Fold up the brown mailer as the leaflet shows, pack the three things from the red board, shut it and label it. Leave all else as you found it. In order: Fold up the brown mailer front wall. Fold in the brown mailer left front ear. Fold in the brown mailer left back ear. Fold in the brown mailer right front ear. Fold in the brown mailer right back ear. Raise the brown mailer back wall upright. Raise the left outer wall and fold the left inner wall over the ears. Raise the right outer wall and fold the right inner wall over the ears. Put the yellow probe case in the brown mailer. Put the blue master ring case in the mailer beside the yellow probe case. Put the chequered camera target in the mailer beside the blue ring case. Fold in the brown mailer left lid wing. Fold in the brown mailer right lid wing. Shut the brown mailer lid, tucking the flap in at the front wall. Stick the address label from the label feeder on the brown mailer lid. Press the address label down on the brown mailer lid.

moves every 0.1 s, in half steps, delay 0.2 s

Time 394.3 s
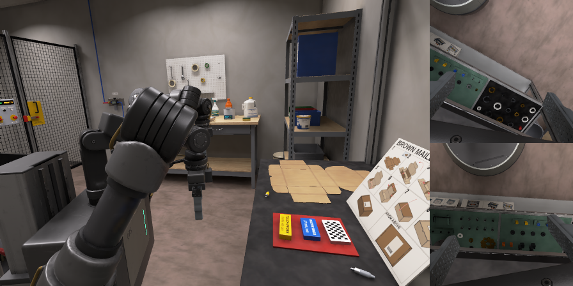C513 R483589411500600500494500600110e476513345 L484574501500600500495500600110e421512511

hold
R500496500 L500496500
R500488500e500488500 L500488500e500488500
R500478500e502476501 L500476500e499476502
R498466499e503464499 L498466499e501464503
R498458499e500458500 L498458499e500458500
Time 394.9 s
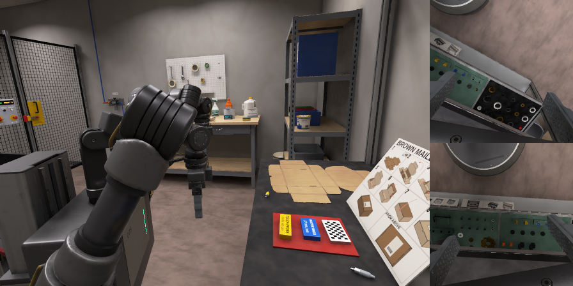C513 R484587411500600500494500600110e476512345 L485572501500600500495500600110e421511511

R500446500e494452498 L500446500e500452493
R500444500e493452500 L500444500e499450490
R500452500e497456501 L500452500e501454496
R500458500e500458500 L500458500e500458500
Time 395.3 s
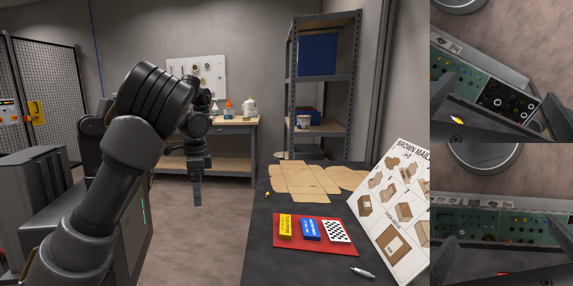C513 R483577411500600500494500600110e476503345 L485562501500600500495500600110e421502510

R500458500e500458500 L500458500e500458500
R500460500e501460498 L501462498e501460503
R500458500e500458500 L501458498e500458500
R501458498e500458500 L500456500e500458500
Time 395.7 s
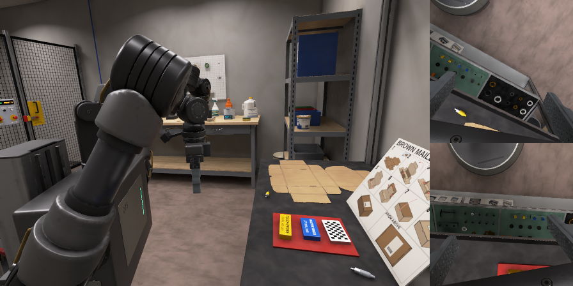C513 R483568411500600500494500600110e475494345 L484553501500600500495500600110e421493510

R501460498e500458500 L500460500e499460502
R500460500e501460498 L500462500e499460502
R500460500e500458500 L500460500e499458502
R500458500e500458500 L498456499e500458500
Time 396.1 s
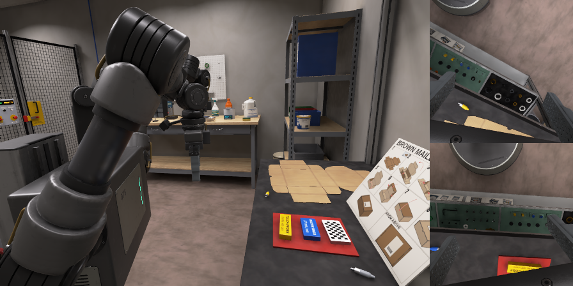C513 R484559411500600500494500600110e475485345 L485544501500600500495500600110e421484510

R498456499e500458500 L498456499e500458500
R498456499e500458500 L500456500e500458500
R500458500e500458500 L500458500e500458500
R500460500e502458501 L500460500e501458503
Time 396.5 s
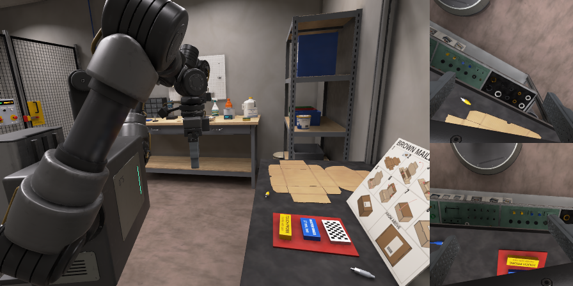C513 R483550411500600500494500600110e475476345 L484535501500600500495500600110e421475510

R500468500e507462500 L500468500e501462510
R500478500e509472501 L500478500e501472510
Re504488501
hold
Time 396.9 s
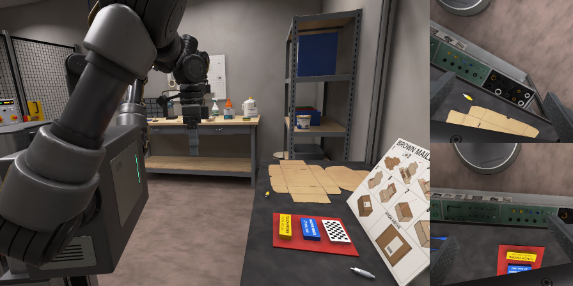C513 R483542411500600500494500600110e476467345 L484527501500600500495500600110e421466510

hold
hold
hold
B500500503
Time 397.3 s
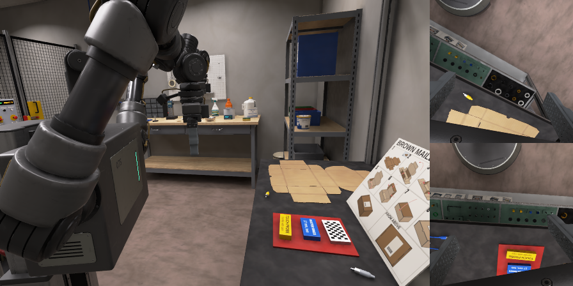C513 R483542411500600500494500600110e476466345 L485527501500600500495500600110e421465511

B500500510
B500500519
B500500527
B500500534
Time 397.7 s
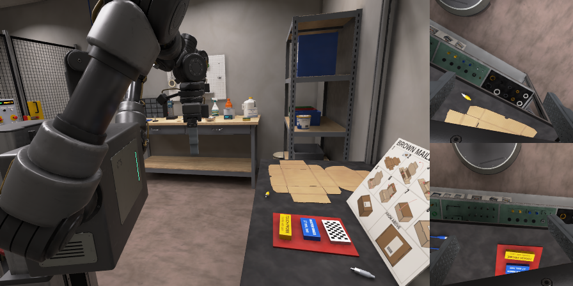C513 R483542412500600500492500600110e477466346 L483527502500600500493500600110e420465511

L497498501 B500500541
B500500547
R499500502 B500500554
L497500501 B500500560
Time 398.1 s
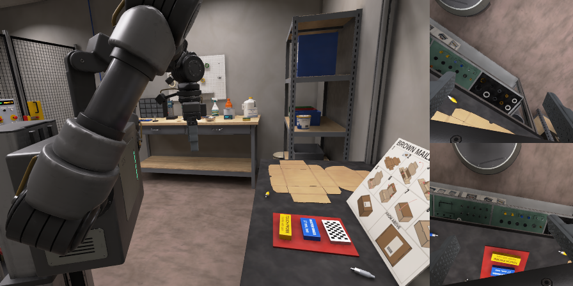C513 R481542421500600500482500598110e481466353 L470527510500600500482500598110e409465512

B500500566
B500500569
B500500574
B500500578
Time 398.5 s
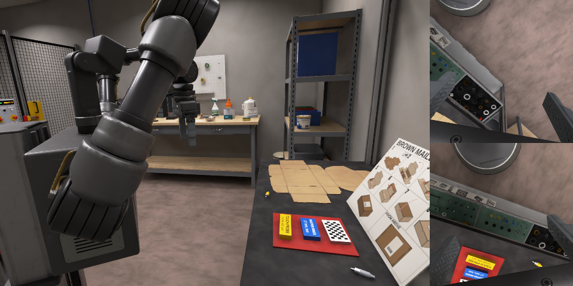C513 R475542434500600500464500593110e488466367 L448527520500600500464500593110e388465511

B500500580
B500500582
B500500584
B500500582
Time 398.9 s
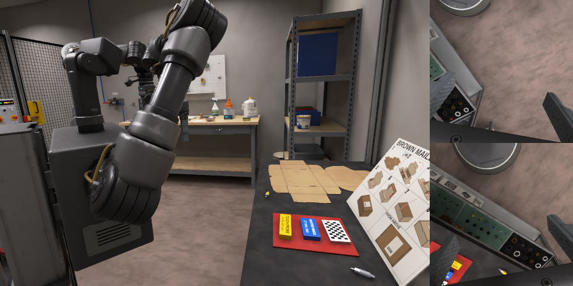C513 R464542450500600500443500582110e492466387 L417527527500600500443500582110e362465503

B500500584
B500500583
B500500582
B500500577
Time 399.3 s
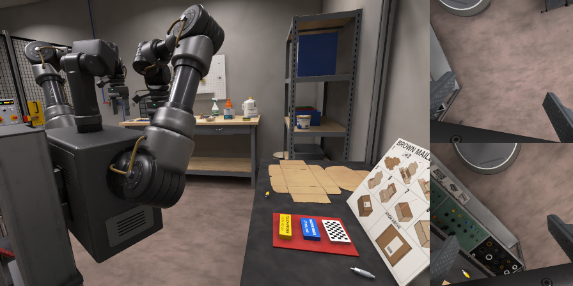C513 R449542462500600500424500565110e491466409 L384527525500600500424500566110e336465489

B500500575
B500500569
B500500567
B500500561
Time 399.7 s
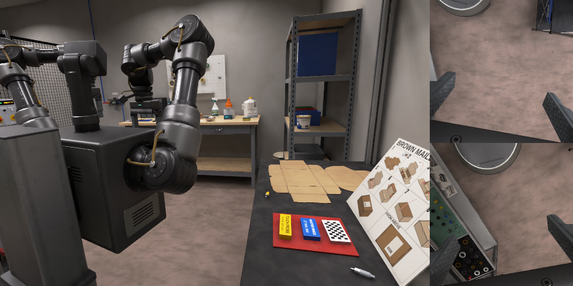C513 R432542470500600500411500546110e486466428 L355527517500600500411500546110e316465470

B500500555
B500500549
B500500542
B500500534
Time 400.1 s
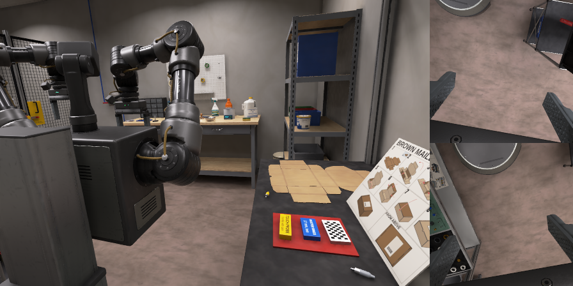C513 R418542474500600500404500529110e479466443 L334527506500600500405500530110e304465452

L502500501 B500500526
R503500499 L503500502 B500500519
B500500512
B501500504
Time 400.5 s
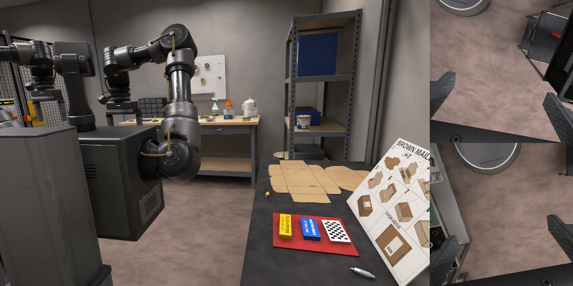C513 R411542474500600500402500520110e473466450 L324527498500600500402500521110e299465441

B506500500
B513500499
R502500504 B522500500
L502502508 B530500500
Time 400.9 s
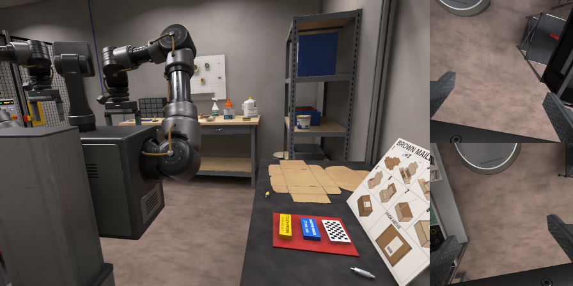C513 R410541475500600500402500519110e472466453 L323527498500600500402500519110e298465440

B539500500
B546500500
B551500500
B558500500
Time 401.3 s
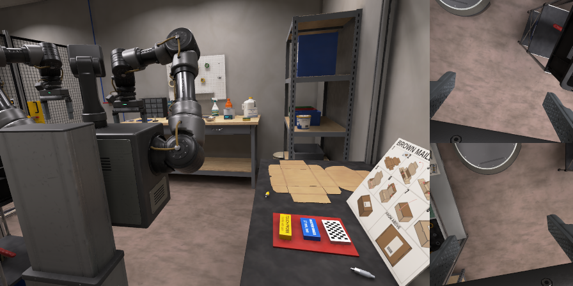C513 R413541490500600500402500519110e475466465 L326527513500600500402500519110e300465452

B562500500
B567500501
B568500501
B571500500
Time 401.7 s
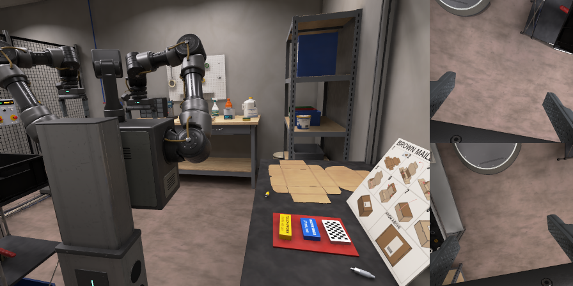C513 R418541515500600500402500519110e479466489 L331527538500600500402500519110e305465476

B570500500
B571500500
B568500501
B565500501
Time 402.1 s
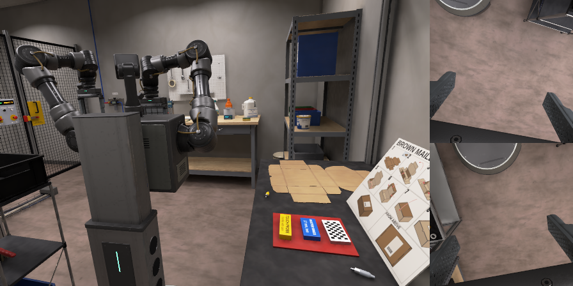C513 R424541545500600500402500519110e485466519 L336527568500600500402500519110e311465505

B561500501
B556500500
B552500500
B545500500
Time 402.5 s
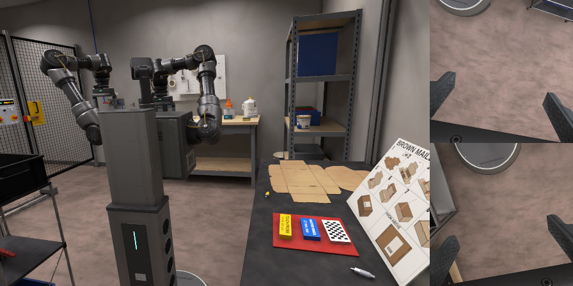C513 R429542573500600500402500518110e490466547 L342527595500600499402500519110e316465533

B537500500
B529500500
B521500500
B514500500
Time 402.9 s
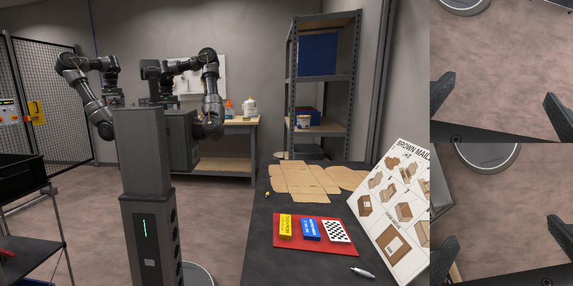C513 R432542591500600499402500518110e494466566 L345527614500600499402500519110e320465553

hold
B502500496
B502500490
B503500482
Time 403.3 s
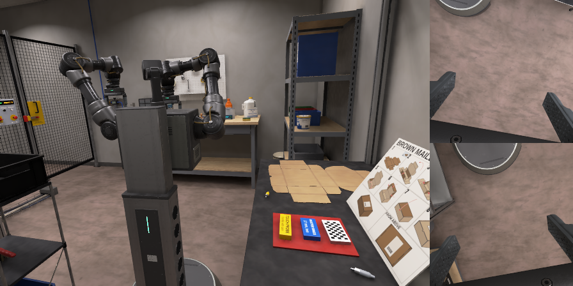C513 R433542596500600499402500518110e495466573 L346527619500600499402500519110e321465559

B505500475
L504500505 B507500468
R503500502 B509500461
B511500455
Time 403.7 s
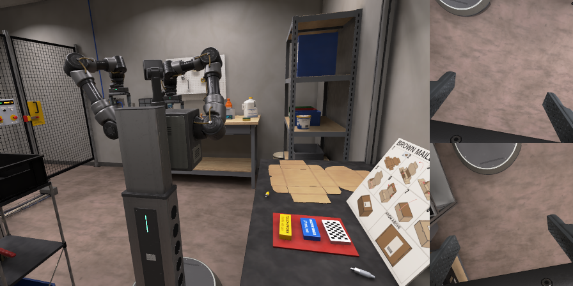C513 R438541597500600500403500524110e498466571 L352527625500600500403500525110e324465566

R503500499 L503500499 B512499450
B513499444
B514499439
B516499434
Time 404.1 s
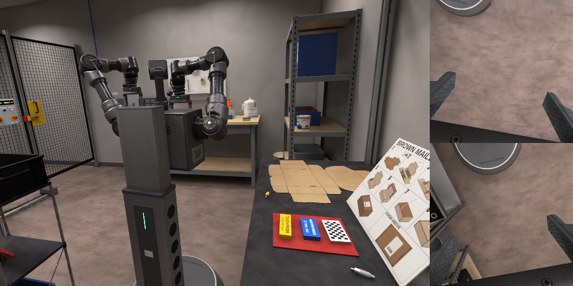C513 R451541599500600500407500538110e506466566 L370527639500600500408500538110e332465584

L503498499 B517499429
B517499427
B518499423
B519499419
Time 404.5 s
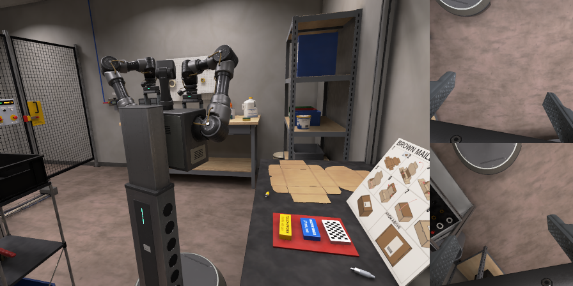C513 R469541600500600500417500556110e516466556 L398527655500600500417500556110e349465608

B519498419
B520498416
B520498417
L501500498 B520498416
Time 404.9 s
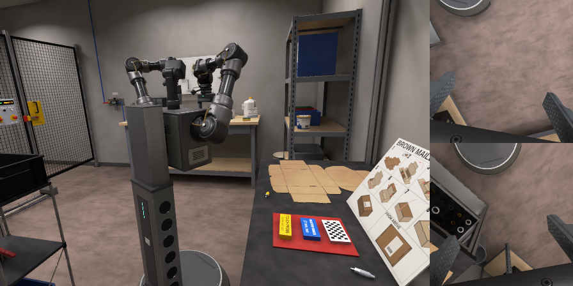C513 R491541596500600500433500574110e526466542 L435527667500600500433500574110e376465632

B520498415
B520498416
R502500497 B519498420
B519498421
